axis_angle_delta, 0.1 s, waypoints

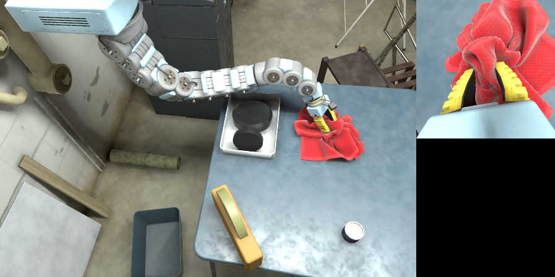R 824 57 737, 51 -24 -82, -44 -90 -1, 37. Camera 606 -733 1888, -19 49 -85, 98 19 -11

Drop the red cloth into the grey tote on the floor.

position: -0.4 -0.2 -0.5; rotation: -0.72 0.66 -0.23 0.5; gripper: 2.7
